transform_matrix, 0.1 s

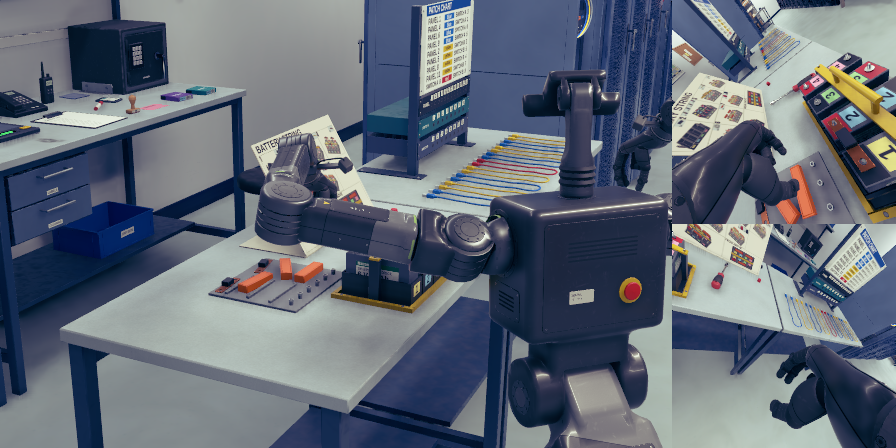R 369 -369 204, 1 0 -100, 99 17 1, 32, tips 15 24 124, 24 71 126, 6 70 125, -10 40 66, -22 39 60. L 501 336 131, 0 -2 -100, -76 65 -1, 24, tips 15 -20 125, 15 -74 125, 7 -43 74, -10 -40 66, -22 -39 60. Base. Camera -1399 940 792, 90 -30 -31, -31 -95 0
right matrix: -0.170 0.985 0.005 0.369 0.985 0.170 -0.002 -0.369 -0.003 0.005 -1.000 0.204; gripper: 0.032; thumb: 0.015 0.024 0.124; index: 0.024 0.071 0.126; middle: 0.006 0.070 0.125; ring: -0.010 0.040 0.066; little: -0.022 0.039 0.060
left matrix: -0.645 -0.764 -0.003 0.501 -0.764 0.645 -0.016 0.336 0.014 -0.008 -1.000 0.131; gripper: 0.024; thumb: 0.015 -0.020 0.125; index: 0.015 -0.074 0.125; middle: 0.007 -0.043 0.074; ring: -0.010 -0.040 0.066; little: -0.022 -0.039 0.060
base: 0.000 0.000 0.000

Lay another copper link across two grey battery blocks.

right matrix: -0.170 0.985 0.007 0.369 0.985 0.170 -0.001 -0.369 -0.002 0.006 -1.000 0.205; thumb: 0.015 0.024 0.125; little: -0.021 0.039 0.059
left matrix: -0.597 -0.802 0.000 0.543 -0.802 0.597 -0.006 0.382 0.005 -0.004 -1.000 0.107; gripper: 0.023; index: 0.015 -0.074 0.126; middle: 0.007 -0.044 0.074; little: -0.021 -0.039 0.059
